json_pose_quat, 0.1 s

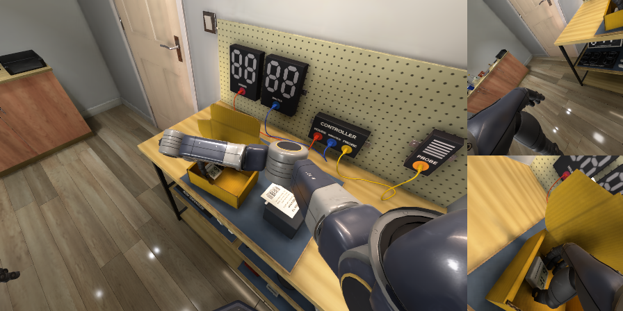R 579 -113 55, -17 -13 -98, 61 -79 0, 46, tips 17 15 124, 21 78 125, 4 75 125, -12 69 121, -27 73 109. L 303 379 152, 0 0 -100, -100 0 0, 96, tips 15 12 123, 21 -106 124, 4 -106 125, -13 -107 122, -28 -104 102. Base. Head -20 46. Camera 109 -26 617, 66 -24 -72, -34 -94 0
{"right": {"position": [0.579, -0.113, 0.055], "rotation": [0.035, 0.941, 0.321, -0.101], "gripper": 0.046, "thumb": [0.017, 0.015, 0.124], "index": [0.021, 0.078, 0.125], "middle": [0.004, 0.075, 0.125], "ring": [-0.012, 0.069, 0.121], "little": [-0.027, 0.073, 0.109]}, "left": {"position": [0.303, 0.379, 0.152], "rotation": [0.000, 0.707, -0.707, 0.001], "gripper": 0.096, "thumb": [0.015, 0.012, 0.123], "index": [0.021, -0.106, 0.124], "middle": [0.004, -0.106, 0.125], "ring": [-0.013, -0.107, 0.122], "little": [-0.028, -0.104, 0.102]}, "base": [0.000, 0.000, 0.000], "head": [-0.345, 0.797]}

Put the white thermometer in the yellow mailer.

{"right": {"position": [0.579, -0.113, 0.041], "rotation": [0.035, 0.941, 0.321, -0.100], "gripper": 0.031, "thumb": [0.018, 0.030, 0.122], "index": [0.020, 0.067, 0.124], "middle": [0.004, 0.073, 0.125], "ring": [-0.012, 0.069, 0.122]}}
